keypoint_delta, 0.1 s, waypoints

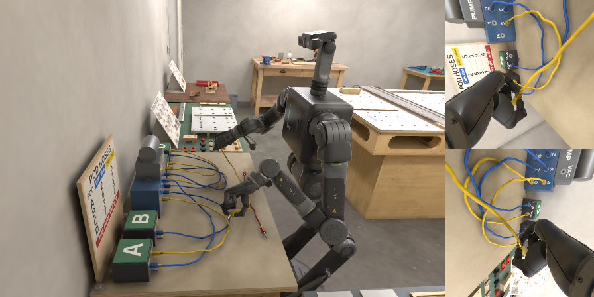R 11 662 1384, -30 68 67, -83 15 -53, 2, tips 18 34 105, 18 58 107, 6 45 63, -10 43 56, -22 42 51. L 61 660 813, -20 68 -71, 91 -14 -39, 2, tips 18 -35 105, 19 -58 107, 7 -45 63, -10 -43 56, -22 -42 51. Base. Camera 784, 2 43 90, 100 -5 0

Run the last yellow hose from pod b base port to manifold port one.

R483489422464498485477499484t502523485i505479484m500500500r500500500l500500500 L467498502463498508476499512t503479487i505521485m500500500r500500500l501501501 B500500500
